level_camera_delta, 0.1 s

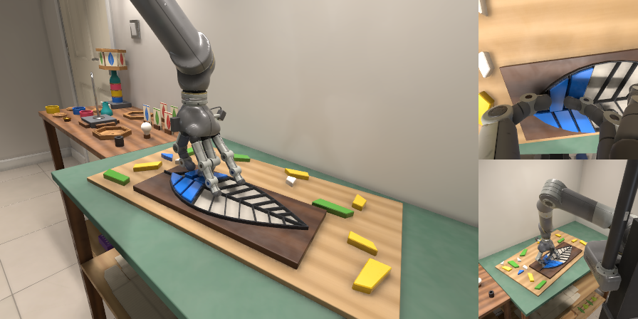R -92 293 584, 2 100 -2, 74 -3 -67, 20, tips 0 -24 159, 30 124 157, 0 19 161, -30 107 171. Base. Camera 339, 2 39 92, 100 -6 0

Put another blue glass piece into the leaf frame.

R499500500500500500486t500510495i500500500m500485492r500503498 B500500500
